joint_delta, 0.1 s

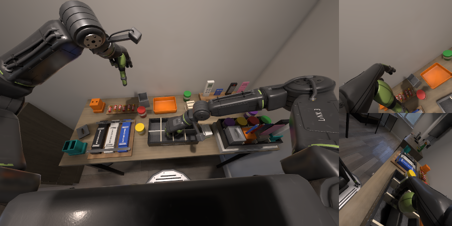R joints 83 39 -117 116 79 -27 -15, 334 -37 59, 1 3 -100, -2 100 3, 0, tips 15 40 124, 23 54 125, 5 53 125, -10 43 56, -22 42 51. L joints 87 41 -66 112 61 -97 63, 502 147 326, 0 0 -100, -100 0 0, 96, tips 15 12 123, 23 -106 124, 6 -106 125, -10 -40 67, -21 -39 59. Torso joints 463. Base. Head -3 56. Camera 95 -4 620, 56 -3 -83, -6 -100 0

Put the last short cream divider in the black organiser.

R497499499497497502500500t502520492i498490496m500489494r500500500l500500500 Lt500500500i499500500m500500500r500500500l500500500 B500500500 E500500
